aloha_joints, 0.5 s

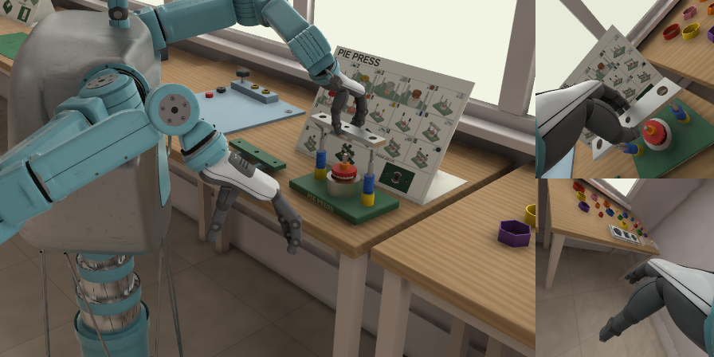R joints 114 128 -78 140 -95 81 -152, 271 -479 222, 0 0 -100, 96 -29 0, 96, tips 15 -12 123, 21 106 124, 4 106 125. L joints 114 8 -103 89 69 -92 109, 551 28 180, 2 1 -100, -88 -48 -2, 33, tips 16 -21 125, 24 -69 126, 6 -70 125. Torso joints 282. Base. Camera 165 -1267 710, 14 89 -44, 99 -15 1
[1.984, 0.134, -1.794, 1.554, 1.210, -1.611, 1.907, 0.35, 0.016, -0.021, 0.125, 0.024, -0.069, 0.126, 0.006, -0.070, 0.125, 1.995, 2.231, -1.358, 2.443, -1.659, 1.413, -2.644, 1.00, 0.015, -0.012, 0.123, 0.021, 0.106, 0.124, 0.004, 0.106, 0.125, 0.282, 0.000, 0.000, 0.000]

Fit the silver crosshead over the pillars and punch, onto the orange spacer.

[1.901, 0.117, -1.844, 1.553, 1.128, -1.576, 1.959, 0.19, 0.017, -0.037, 0.122, 0.023, -0.060, 0.124, 0.006, -0.066, 0.124, 1.995, 2.232, -1.358, 2.443, -1.659, 1.413, -2.645, 1.00, 0.015, -0.012, 0.123, 0.021, 0.106, 0.124, 0.004, 0.106, 0.125, 0.282, 0.000, 0.000, 0.000]
